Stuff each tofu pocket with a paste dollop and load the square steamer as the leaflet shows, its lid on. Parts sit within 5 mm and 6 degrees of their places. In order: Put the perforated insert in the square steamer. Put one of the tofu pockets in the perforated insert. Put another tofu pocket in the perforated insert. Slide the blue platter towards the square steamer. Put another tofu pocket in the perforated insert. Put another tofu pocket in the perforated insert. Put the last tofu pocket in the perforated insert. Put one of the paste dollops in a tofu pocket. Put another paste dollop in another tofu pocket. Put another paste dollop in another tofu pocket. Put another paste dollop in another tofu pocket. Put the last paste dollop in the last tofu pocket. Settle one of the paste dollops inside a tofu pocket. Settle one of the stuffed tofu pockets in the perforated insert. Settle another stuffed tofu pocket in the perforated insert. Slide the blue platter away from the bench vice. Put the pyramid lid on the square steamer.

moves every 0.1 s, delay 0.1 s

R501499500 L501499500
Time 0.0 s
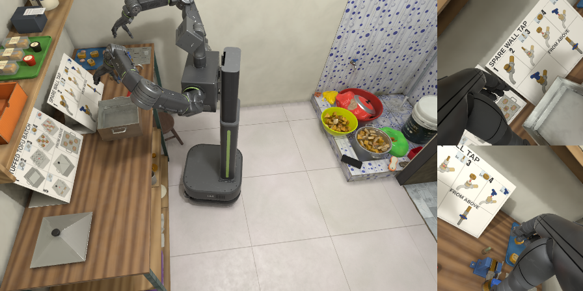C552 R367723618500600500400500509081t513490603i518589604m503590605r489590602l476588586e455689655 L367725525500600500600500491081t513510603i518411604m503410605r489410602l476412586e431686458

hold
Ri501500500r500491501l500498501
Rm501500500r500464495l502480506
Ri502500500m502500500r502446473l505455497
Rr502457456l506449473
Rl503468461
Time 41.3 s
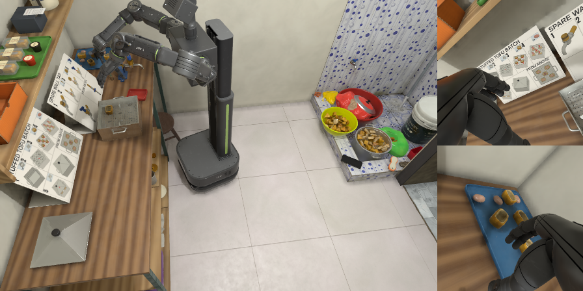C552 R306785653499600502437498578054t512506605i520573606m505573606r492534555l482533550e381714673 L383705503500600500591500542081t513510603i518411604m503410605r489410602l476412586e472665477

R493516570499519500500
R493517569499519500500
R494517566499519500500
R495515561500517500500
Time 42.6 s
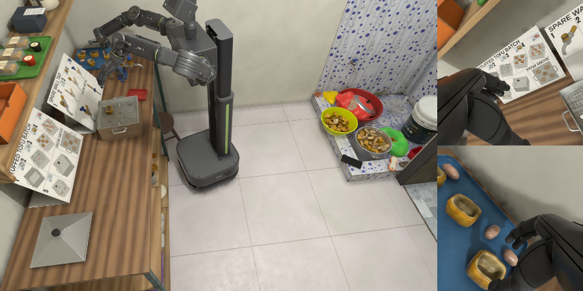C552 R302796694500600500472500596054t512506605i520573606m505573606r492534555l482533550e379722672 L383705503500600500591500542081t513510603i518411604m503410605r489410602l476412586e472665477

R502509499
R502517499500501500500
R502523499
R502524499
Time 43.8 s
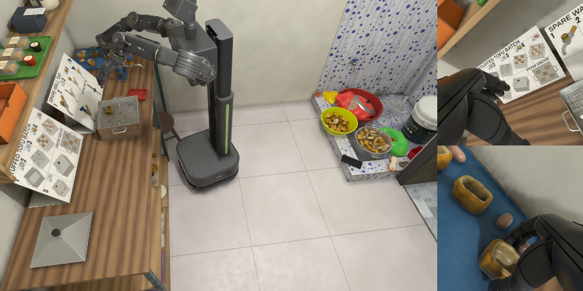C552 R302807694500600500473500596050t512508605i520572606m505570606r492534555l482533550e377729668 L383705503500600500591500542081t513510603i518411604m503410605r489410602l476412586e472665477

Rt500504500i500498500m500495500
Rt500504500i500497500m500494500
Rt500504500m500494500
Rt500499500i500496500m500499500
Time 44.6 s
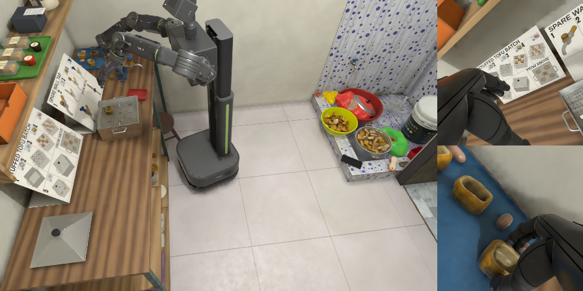C552 R302807694500600500473500596041t512511605i520564605m505564606r492534555l482533550e377729668 L383705503500600500591500542081t513510603i518411604m503410605r489410602l476412586e472665477

Rt501506499i500498499m500497499r500500499l500500499
Rt501508499i500499499m500496499r500500498l500500498
Ri500498499r500500497
R501495497i500496500l500500498
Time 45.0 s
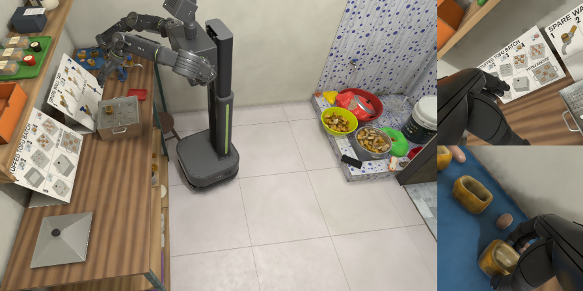C552 R302807694500600500473500596038t513513604i520563605m505563605r492534554l482533549e377729668 L383705503500600500591500542081t513510603i518411604m503410605r489410602l476412586e472665477

R500488493501498501500t500505500r500500498l501500498
R499480483502495504500r500500498e507490513
R499475471504490507500l500501498
R497473459505487510500
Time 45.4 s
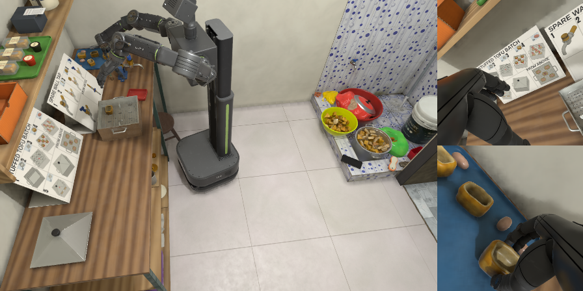C552 R301803691498600501470498595037t513513605i520562606m505562605r492534551l483533547e378727669 L382705503500600500591500542081t513510603i518411604m503410605r489410602l476412586e472665477

R496474450506484512500
R497476443505482512500
R499478439504481511500t500506499i499496499m500496499r499501499
R504479435502480509500
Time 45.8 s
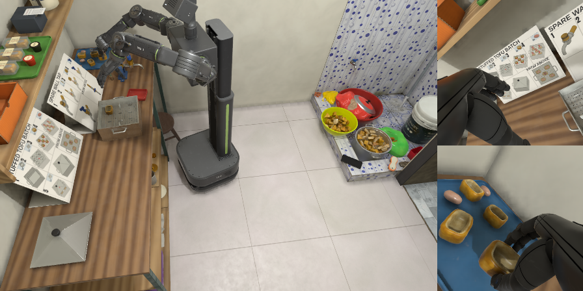C552 R299795675485599506454487588036t513514605i520562605m505562605r492534551l482534546e381722675 L383705503500600500591500542081t513510603i518411604m503410605r489410602l476412586e472665477

R509480435500480505500e501492502
R514480434498480502500e500491501
R518481434497480499500e499490498 Le499500500
R521482434497480496500e498491497
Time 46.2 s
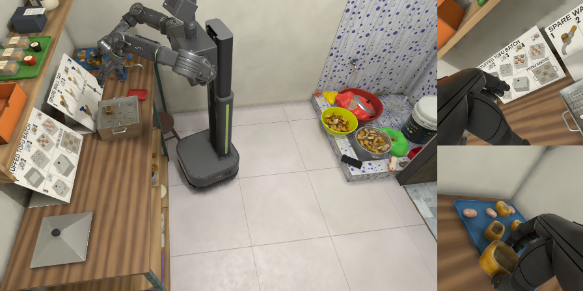C552 R302789654478597503437483576034t512514604i520561605m505561605r491535550l482534546e383720676 L383705503500600500591500542081t513510603i518411604m503410605r489410602l476412586e472665477

R523482435497481494500e496492495
R525483436497481492500e493492491
R527483436498481491500e491489488
R528483437498481490500e488486483
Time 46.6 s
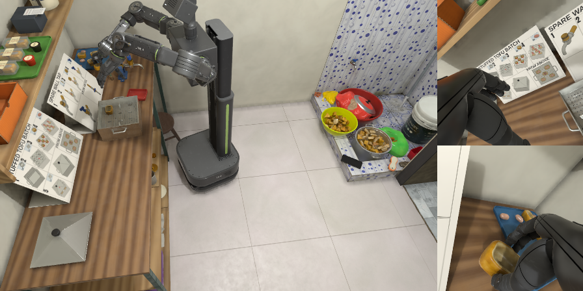C552 R309783632484599495421490561034t512514604i519561605m505560605r491535550l482534546e382717675 L383705503500600500591500542081t513510603i518411604m503410605r489410602l476412586e472665477

R529484437499482489500e486484479
R529484437499482488500
R530485437500482488500
R531485437501482488500e483485468
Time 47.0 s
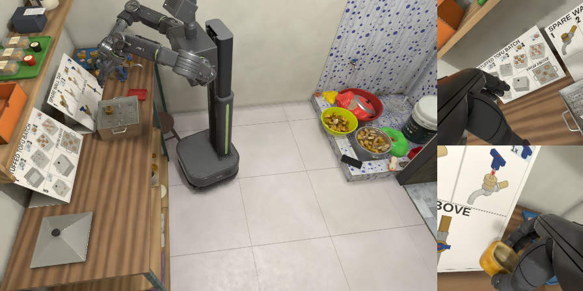C552 R318778611497600492410500543034t512514604i519561605m505560605r491535550l482534546e378712669 L383705503500600500591500542081t513510603i518411604m503410605r489410602l476412586e472665477

R532486437501483488500e483480463
R533487437502484489500e483474455
R534488438502484490500e485476453
R535489438502485492500e488474450
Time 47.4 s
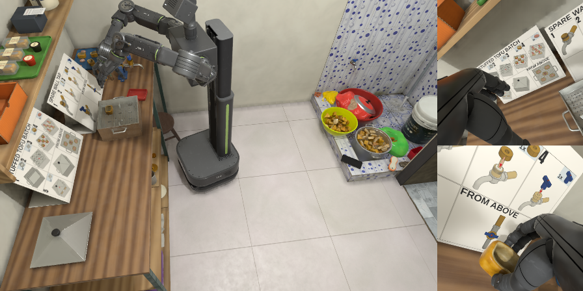C552 R328774590510599494404511525034t512514604i519561605m505560605r491535550l482534546e372707658 L383705503500600500591500542081t513510603i518411604m503410605r489410602l476412586e472665477

R535491438502485493500e490478447
R536492439503485494500e492482446
R538494440503486496500e496481444
R539495440502487498500e500481443
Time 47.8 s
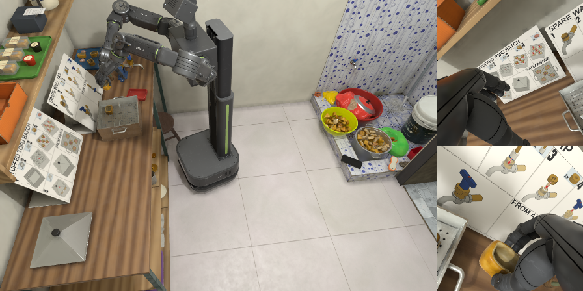C552 R340771570518598500402518509034t512514604i519561605m505560605r491535550l482534546e368699641 L383705503500600500591500542081t513510603i518411604m503410605r489410602l476412586e472665477

R541498441501488500500e502486444
R543501443500488502500e504492445
R544504445499489505500e506496445
R546507446498490507500e513491441
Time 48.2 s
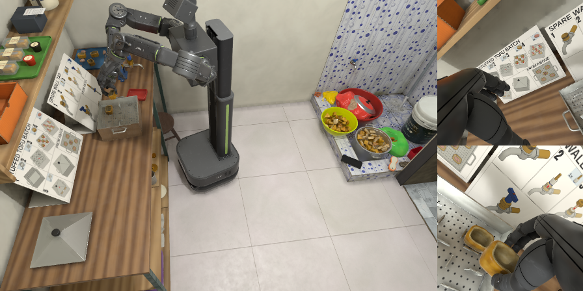C552 R353770550517598505402518495034t512514604i519561605m505560605r491535550l482534546e368693622 L383705502500600500591500542081t513510603i518411604m503410605r489410602l476412586e472665477

R547510448497492509500e517493439
R546513451496493509500e519498441
R543514454496493509500e518505447
R536515462496494508500e516510455
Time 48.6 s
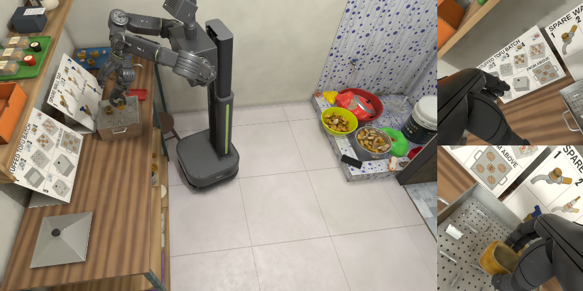C552 R367774533507600503401508486034t512514604i519561605m505560605r491535550l482534546e373691602 L383705502500600500591500542081t513510603i518411604m503410605r489410602l476412586e472665477

R528515472497495506500
R518513483497497504500
hold
hold
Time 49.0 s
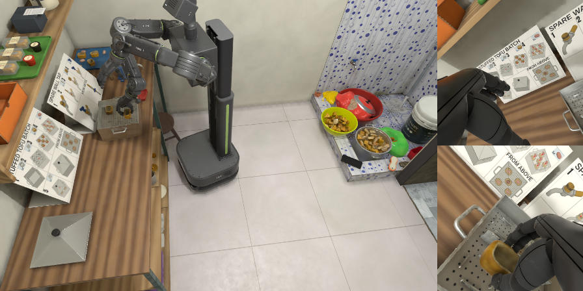C552 R376779523500600501402500481034t512514604i519561605m505560605r491535550l482534546e378694589 L383705502500600500591500542081t513510603i518411604m503410605r489410602l476412586e472665477

hold
hold
hold
R500508502500499500500e496511500
R499517502e495518498
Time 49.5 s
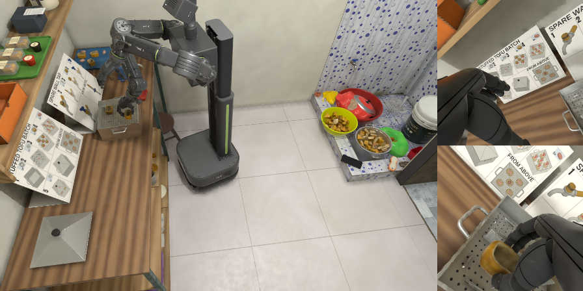C552 R376779523500600500402500480034t512514604i519561605m505560605r491535550l482534546e378695588 L383705502500600500591500542081t513510603i518411604m503410605r489410602l476412586e472665477

R499526502500499500500e492527499
R499529502
R500527502
R501522502t500504500i500498500m500499500e495523500
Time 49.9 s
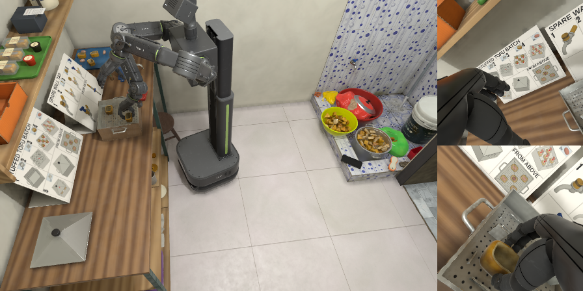C552 R376786523500600500402500479034t512514604i519561605m505560605r491535550l482534546e376702588 L383705502500600500591500542081t513510603i518411604m503410605r489410602l476412586e472665477

R501514502t500501500i500499500
Rt500499500i500501500m500501500
Rt500499500i500501500m500501500
Rt500498500i500502500m500502500
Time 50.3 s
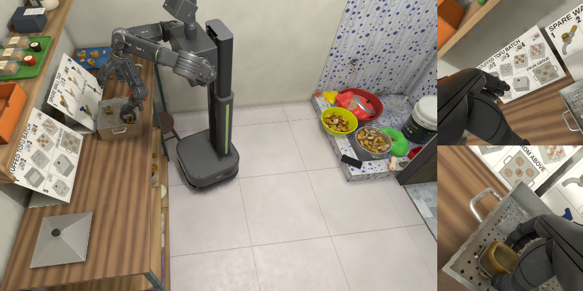C552 R376792523500600500402500479035t512513604i520561605m505561605r491535550l482534546e375708588 L383705502500600500591500542081t513510603i518411604m503410605r489410602l476412586e472665477

Rt500498500i500503500m500503500
Rt500495500i500506500m500507500r500500501l500500501
Ri500506500r500500502l500499502
Rt500498500r500500503
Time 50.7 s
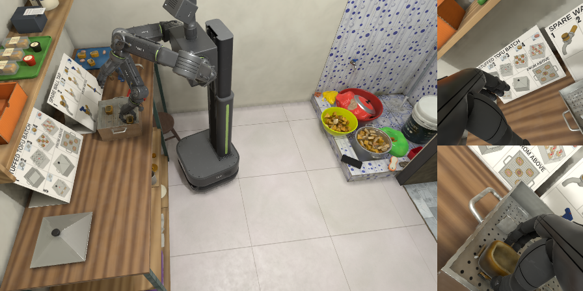C552 R376792523500600500402500479042t512511604i520565605m505565605r491535550l482534546e375708588 L383705502500600500591500542081t513510603i518411604m503410605r489410602l476412586e472665477

Rm500502500l501499502
Rr500500502l501499502
Rr500500502l500500501
Rl500500501
Rl500500501
Rr500499501
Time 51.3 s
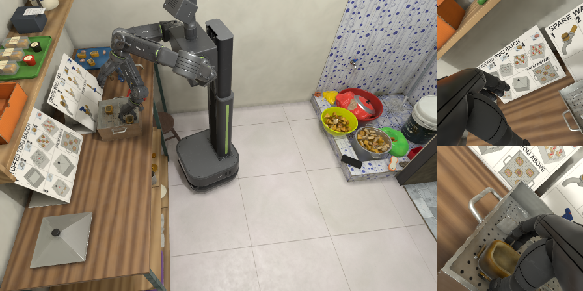C552 R376792523500600500402500479048t512509604i520569605m505569605r491534555l482533550e375708588 L383705502500600500591500542081t513510603i518411604m503410605r489410602l476412586e472665477

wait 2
R499491505
R497483512500500499500t501503500i500497500m500497500
R491476526500501498500t501509500i500495500m500495500
R487474540501501497500t500505500i500495500e487477539
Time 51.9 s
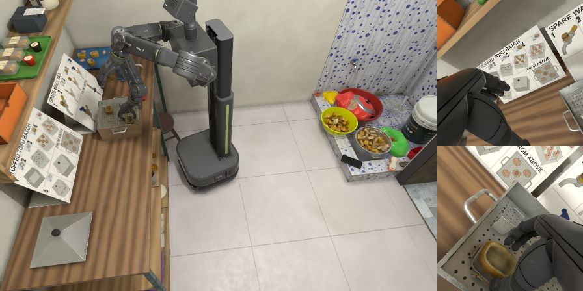C552 R375789525500600500402500479045t512510604i520568605m505568605r491534555l482533550e375707589 L383705502500600500591500542081t513510603i518411604m503410605r489410602l476412586e472665477

R482476553501502497500t500504500i500495500m500495500e485476552
R479480562501503496500t500504500i500495500m500495500e486478560
R477484566501503496500e488482567
R476488568501503495500t500499500i501500500m501500500e492485570
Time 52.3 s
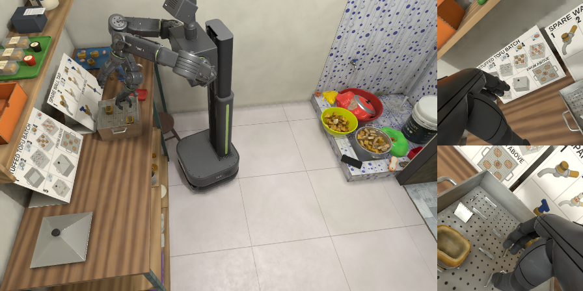C552 R369782542504600500402504482033t513516604i520561605m505561605r491534555l482533550e370699605 L383705502500600500591500542081t513510603i518411604m503410605r489410602l476412586e472665477

R476490569501503495500t500504499i500498499m500498499r500500499l501500499
R476491569t500501500i500499500m500499500r501500500l501500500
R476491569501502497500t500503500
R476492568501500497500t500504500i500498500m500498500r500501498l500501499
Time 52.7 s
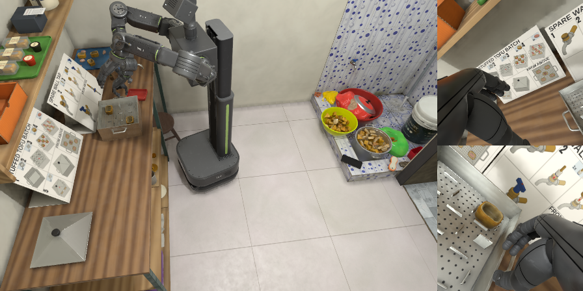C552 R361778564509600500402509484029t513519604i520560605m505560605r492534555l482533550e368695629 L383705502500600500591500542081t513510603i518411604m503410605r489410602l476412586e472665477

R475492568t500500501i500500501m500500501r499500500l500500501e518520586
R475493568500498498500t500499500i500501500l500500501e525531586
R474493568500497500500i500501500m500501500e533538585
R474493568499496501500r500500501e541540578
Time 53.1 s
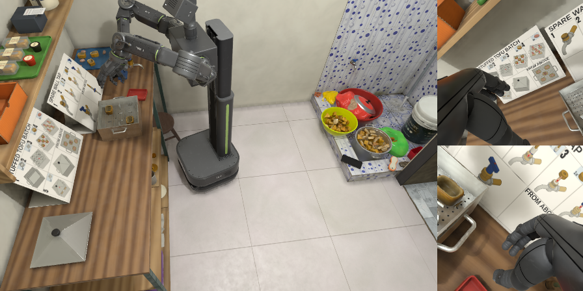C552 R353776586512599500402511483028t513519605i520560605m505560606r491534555l482533550e373700657 L383705503500600500591500542081t513510603i518411604m503410605r489410602l476412586e472665477

R474494568499494502500e547539569
R473494567499493502500e549538559
R473494567499492503500e550532548
R472494567499491504500
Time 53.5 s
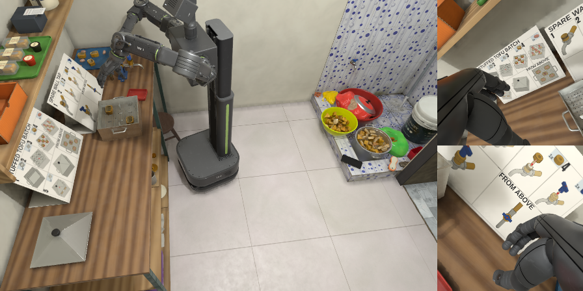C552 R344774608510599499403510476028t513519604i520560605m505560605r491534556l482533550e388713682 L383705503500600500591500542081t513510603i518411604m503410605r489410602l476412586e472665477

R473496567498492505500
R473499567498493504500
R474503567499494504500
R475506567499496504500
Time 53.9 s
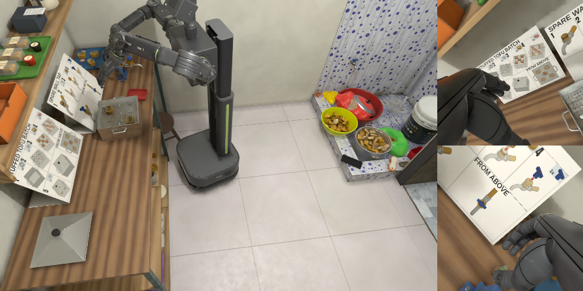C552 R334773631506600497406505467028t513519604i520560605m505560605r491534556l482533550e404721694 L383705503500600500591500542081t513510603i518411604m503410605r489410602l476412586e472665477

R476511566e521512508
R478515566500501503500
R479519565501503503500
R481523564501506502500
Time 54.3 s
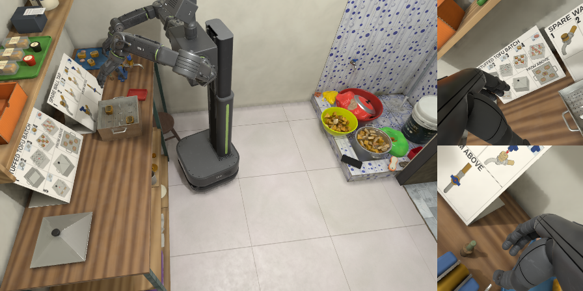C552 R326777653503600496406502465028t513519604i520560605m505560605r491534556l482533550e412725697 L383705503500600500591500542081t513510603i518411604m503410605r489410602l476412586e472665477

R482527562502508502500
R483531561502510501500
R484533560503511501500
R485534559503511501500
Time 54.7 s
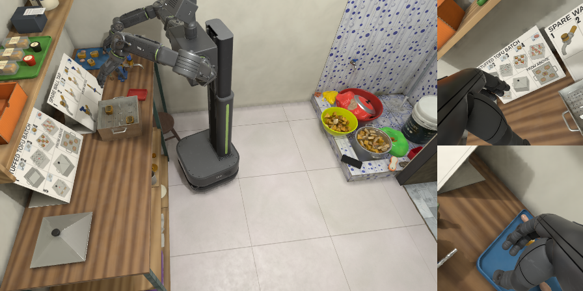C552 R320786674502600496404501474028t513519604i520560605m505560605r491534556l482533550e412725697 L383705503500600500591500542081t513510603i518411604m503410605r489410602l476412586e472665477

R486534555503511501500
R487533548503510501500
R490529537503508501500
R493524526502506501500
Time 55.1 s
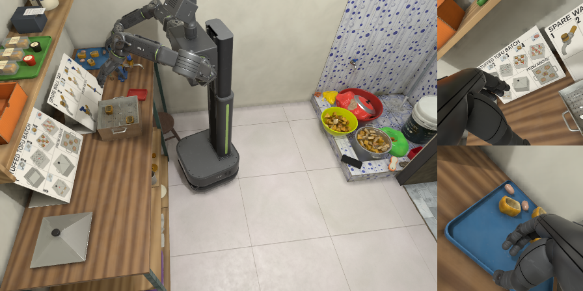C552 R315798692501600498401501485029t513519604i520560605m505560605r491534556l482533550e406723695 L383705503500600500591500542081t513510603i518411604m503410605r489410602l476412586e472665477

R496515514
hold
hold
R502500500501500500500
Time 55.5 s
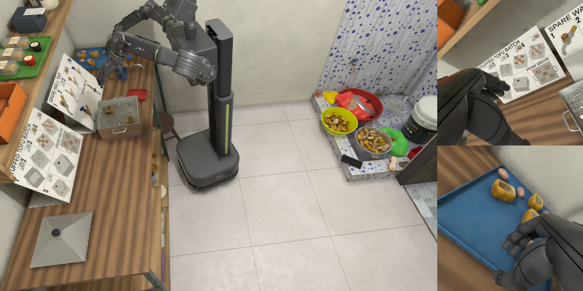C552 R313803697500600499401500489029t513519604i520560605m505560605r491534556l482533550e400723691 L383705503500600500591500542081t513510603i518411604m503410605r489410602l476412586e472665477

R502499499
hold
hold
hold
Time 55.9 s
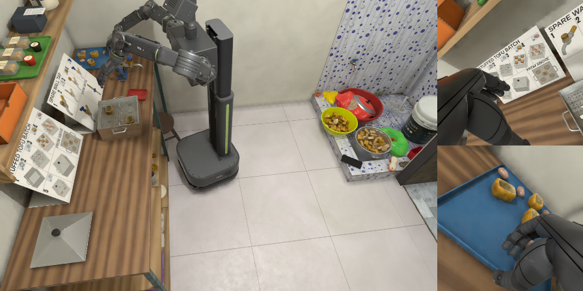C552 R313803697500600500401500489029t513519604i520560605m505560605r491534556l482533550e400723691 L383705503500600500591500542081t513510603i518411604m503410605r489410602l476412586e472665477

R502506499
R503514499
R503519499
R502518499
R502512500
